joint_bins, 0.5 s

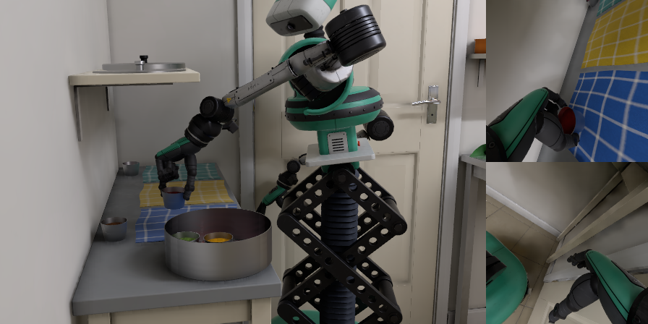R joints -47 12 5 122 17 -41 -11, 193 -256 604, -16 -4 -99, 97 17 -17, 96, tips 15 -12 123, 21 106 124, 4 106 125, -13 107 122, -28 104 102. L joints 55 120 -71 133 74 -26 5, 364 429 901, 8 22 -97, -94 35 0, 33, tips 15 -13 124, 15 -77 126, 6 -45 63, -10 -42 56, -22 -42 51. Torso joints 236. Base. Camera 28 1522 1211, 15 -97 -21, -99 -15 -2

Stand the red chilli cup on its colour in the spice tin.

128 128 128 128 128 128 128 255 128 128 128 128 128 128 128 128 128 128 128 128 128 128 128 142 159 129 139 111 103 192 47 128 128 128 128 128 128 128 128 128 128 128 128 128 128 128 128 128 128 128
